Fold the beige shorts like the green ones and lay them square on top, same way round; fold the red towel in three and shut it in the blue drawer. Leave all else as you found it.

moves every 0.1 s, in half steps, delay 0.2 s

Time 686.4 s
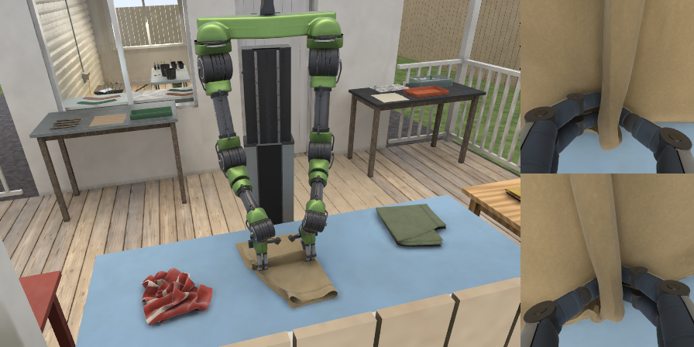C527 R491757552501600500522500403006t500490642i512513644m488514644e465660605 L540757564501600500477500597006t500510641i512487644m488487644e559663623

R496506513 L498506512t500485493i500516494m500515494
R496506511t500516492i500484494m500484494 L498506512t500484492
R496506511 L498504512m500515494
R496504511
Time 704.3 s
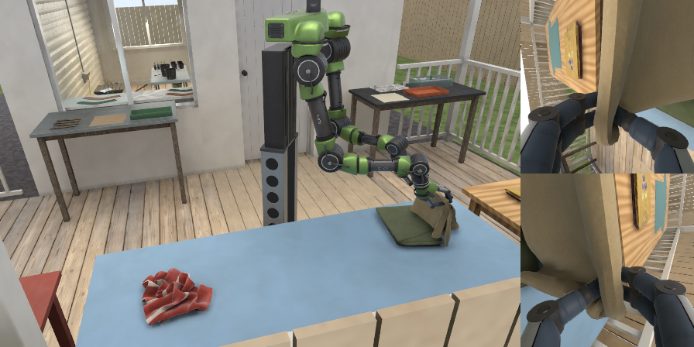C527 R687710587583556508556417505003t500493641i512512646m488513646e567662606 L682710637583556508444583495003t500508641i512487646m488488646e594664703

R481516512 L480516514
R480516514 L480516514
R480516514 L480516514
R481514514500500502500 L481516514
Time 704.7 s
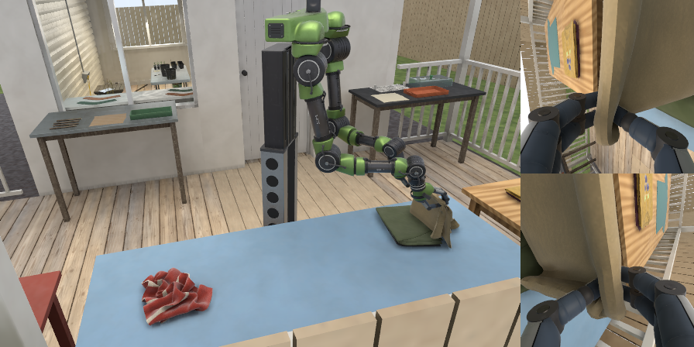C527 R684713588583556507556417505003t500493641i512512646m488513646e564663607 L680713638583556508444583495003t500508641i512487646m488488646e592665705

R481516514 L481516514500500502500
R481516514 L482514516
R481516514 L482514516
R482514516 L482514516
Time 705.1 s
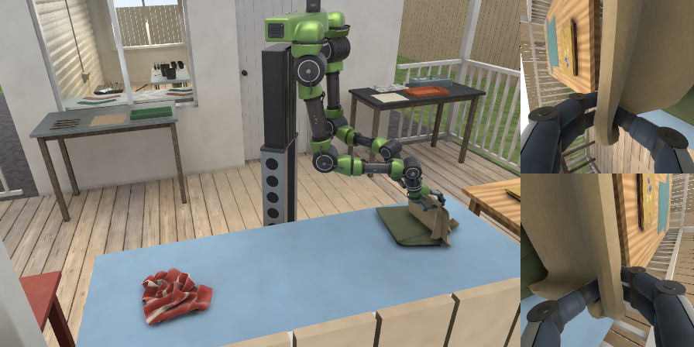C527 R681716590582556508556417505003t500493641i512512646m488513646e561664608 L677716640583556508444583495003t500508641i512487646m488488646e590665707

R482514516498500502500 L482514516
R484512516 L484512516498500502500
R485512514 L485510514
R487508512 L489508511
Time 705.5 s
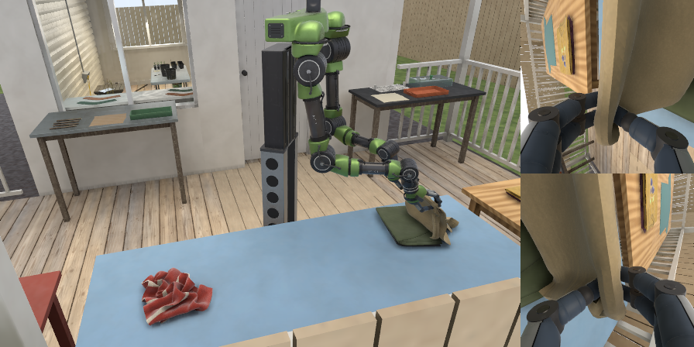C527 R679718593582557507557418505003t500493641i512512646m488513646e559664608 L674718643582557508444582495003t500508641i512487646m488488646e588665709

R491506509 L491506509
L493504507
hold
hold
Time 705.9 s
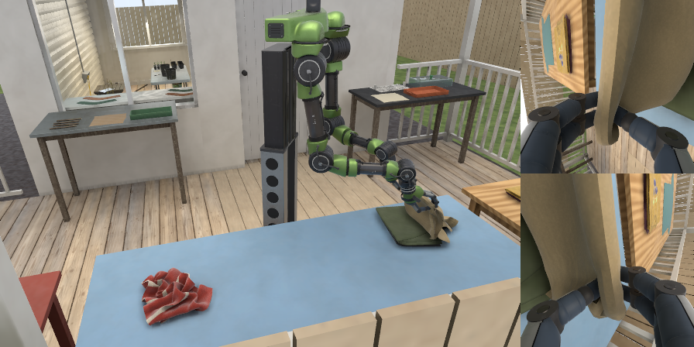C527 R677720594581558507557418505003t500493641i512512646m488513646e557664609 L673720644581558507443582495003t500508641i512487646m488488646e587665711

hold
L498498502
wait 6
R496502500 L496502502
R492504501 L494504503
R488510501 L490508503
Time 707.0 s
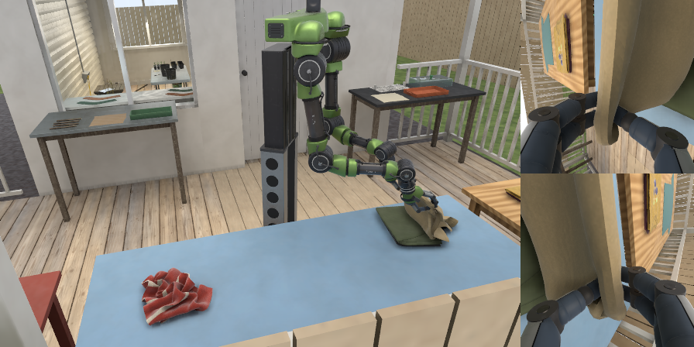C527 R677720595581558507557418506003t500493641i512512646m488513646e557664609 L672720645581558507443582495003t500508641i512487646m488488646e587665712

R484512504500500502500 L486510504
R482516504 L482516504
R478520503 L478518503
R476522503 L476520503500500502500
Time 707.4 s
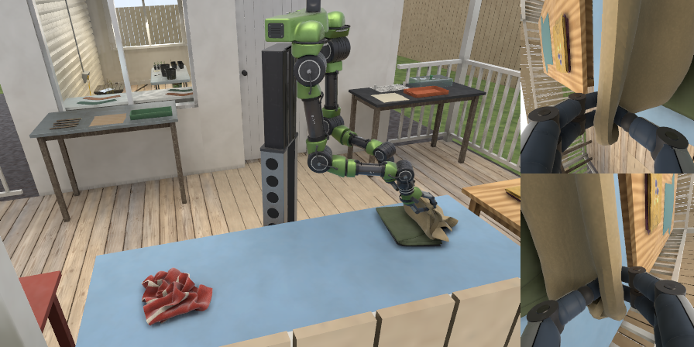C527 R676722595581558507558418505003t500493641i512512646m488513646e556664609 L671722645581558507443582495003t500508641i512487646m488488646e587665712

R476522501 L476522503
R476522501 L476522503
R476522501 L476522503
R476522501500500502500 L476522501
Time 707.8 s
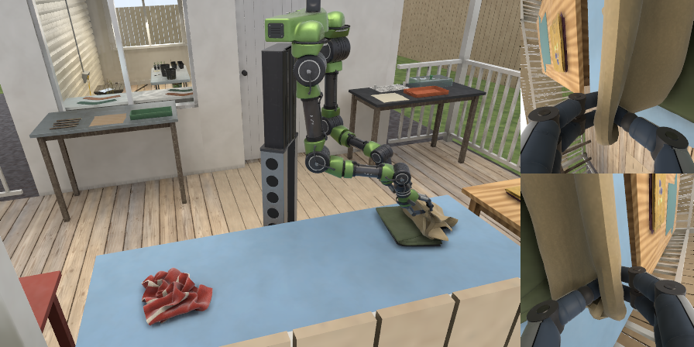C527 R673725595581558507558419505003t500493641i512512646m488513646e554665610 L668725645581558507442581495003t500508641i512487646m488488646e586665713

R476522501 L476522501
R478520499 L476522501
R478522499 L476522499
R475522497 L476522499498500502500
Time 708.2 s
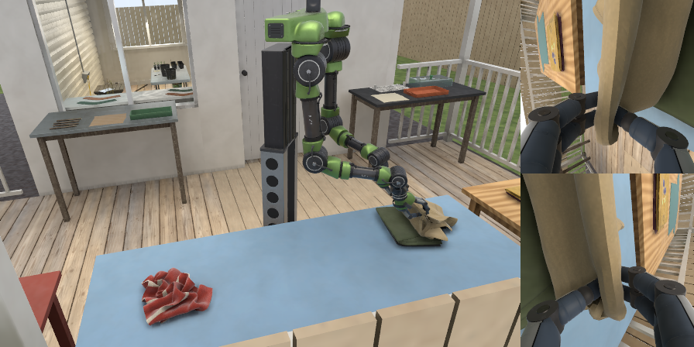C527 R669729595581559507559419505003t500493641i512512646m488513646e552665610 L665729645581558508442581495003t500508641i512487646m488488646e585665714

R475522497 L476522499
R475522497500500502500 L476522499
R475522497 L475522497
R475522497 L475522497
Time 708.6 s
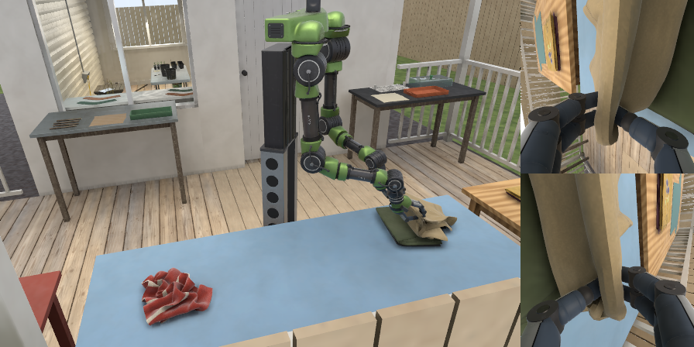C527 R666732595580559507559419505003t500492641i512512646m488513646e549665611 L662732645581559507441581495003t500508641i512487646m488488646e585665715

R475522497 L475522497500502502500
R475520497 L475522497
R475520497 L475520497
R477520497498500502500 L477518497
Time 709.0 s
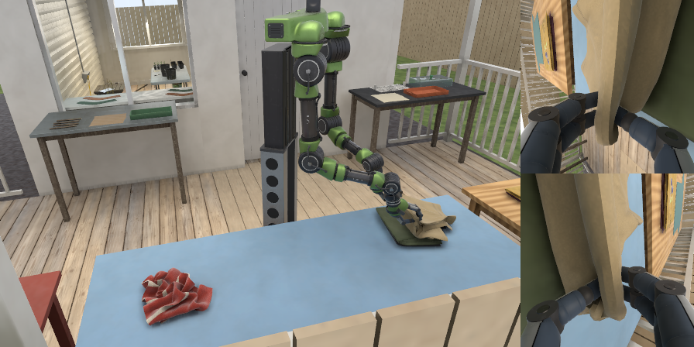C527 R662736594580560508559420505003t500492641i512512646m488513646e547665611 L658736644580559507441580495003t500508641i512487646m488488646e585665715

R479518496m500482492 L479516496
R484514498 L484514498
R488510497 L486510498
hold
